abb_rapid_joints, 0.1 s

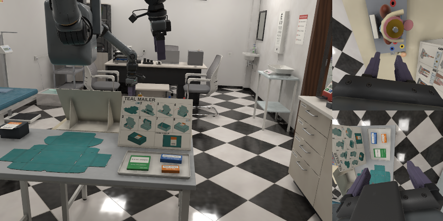R joints 5 125 14 124 -66 42 140, 374 -359 581, 12 19 -97, 2 -98 -19, 94. L joints 21 93 -61 88 -51 4 -120, 273 645 177, 0 0 -100, -46 -89 0, 38. Torso joints 623. Base. Camera 264 -1461 681, 12 95 -28, 99 -12 4
T_ROB_R: MoveAbsJ [4.6,125.4,13.6,123.7,-65.9,41.9,139.8], vmax, fine, tool0;
T_ROB_R: g_MoveTo 94.0;
T_ROB_L: MoveAbsJ [21.0,92.7,-60.6,87.8,-50.7,4.0,-119.8], vmax, fine, tool0;
T_ROB_L: g_MoveTo 37.8;
Set_torso [623.0];
Set_base [0.0,0.0,0.0];

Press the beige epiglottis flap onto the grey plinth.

T_ROB_L: MoveAbsJ [18.2,94.1,-64.7,88.7,-43.7,4.9,-101.8], vmax, fine, tool0;
T_ROB_L: g_MoveTo 40.8;
Set_base [0.1,0.0,0.0];
